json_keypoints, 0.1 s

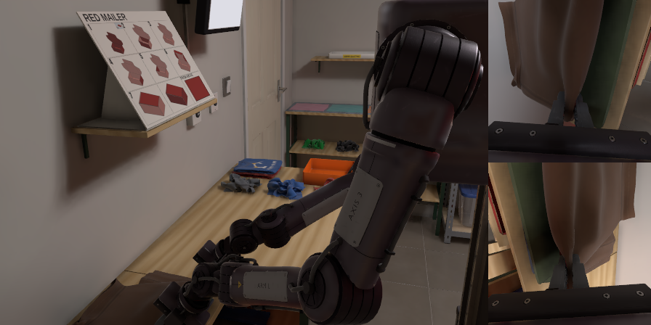R 555 -109 843, 65 0 -76, 76 -1 65, 7. L 562 83 842, 65 0 -76, -76 1 -65, 13. Base. Camera 120 810 1512, 29 -90 -32, -95 -30 -2
{"right": {"points": [477.6, -109.2, 935.1, 544.7, -109.3, 834.6, 565.7, -109.6, 852.4]}, "left": {"points": [484.6, 82.9, 933.9, 549.7, 82.7, 831.7, 574.8, 82.5, 853.0]}, "base": [0.0, 0.0, 0.000]}

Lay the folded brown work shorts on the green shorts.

{"right": {"points": [473.5, -108.5, 938.6, 527.5, -109.3, 827.3, 573.8, -109.6, 866.2]}, "left": {"points": [479.2, 83.0, 935.2, 533.1, 83.0, 823.6, 580.4, 82.5, 863.6]}, "base": [0.0, -0.1, 0.000]}
